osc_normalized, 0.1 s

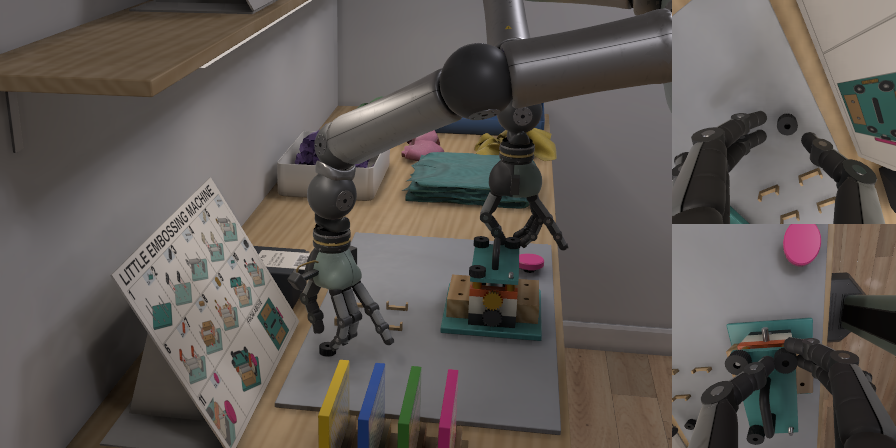R 359 -65 132, -1 0 -100, -100 -3 1, 22, tips 0 -19 144, 23 9 144, 0 21 147, -23 89 140. L 636 197 51, 1 1 -100, 85 -53 0, 40, tips 0 29 145, 23 -28 147, 0 -28 147, -23 -103 129. Base. Camera 337 1568 765, 19 -92 -35, -98 -21 -1

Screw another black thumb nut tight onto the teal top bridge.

[-0.002, -0.002, 0.000, 0.001, 0.003, -0.357, 0.89, 0.000, 0.000, 0.000, 0.000, 0.000, 0.000, 0.000, 0.006, 0.001, 0.000, 0.000, 0.000, 0.000, 0.000, 0.000, 0.000, 0.000, 0.000, 0.38, 0.000, 0.000, 0.000, 0.000, 0.000, 0.000, 0.000, 0.000, 0.000, 0.000, 0.000, 0.000, 0.000, 0.000, 0.000]
